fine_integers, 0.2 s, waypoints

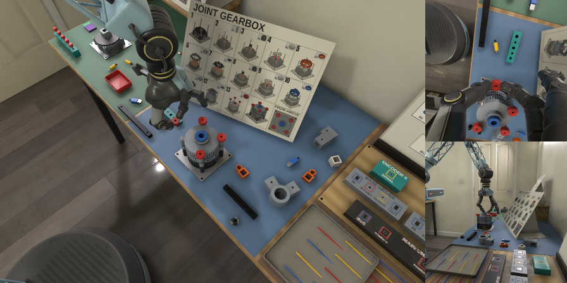R 638 -161 112, 0 0 -100, 100 -4 0, 17, tips 0 -22 175, 30 94 176, 0 19 177, -30 94 176. Camera 333 -525 746, 41 31 -86, 58 -81 -2
63773,-16101,11152,22641,21724,32,1716,0,-2159,17516,3034,9443,17609,0,1886,17720,-3034,9401,17593

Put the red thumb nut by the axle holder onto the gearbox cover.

62414,-18223,14540,19771,24430,3,250,0,-1377,17265,3034,9467,17573,0,618,17284,-3034,9410,17585
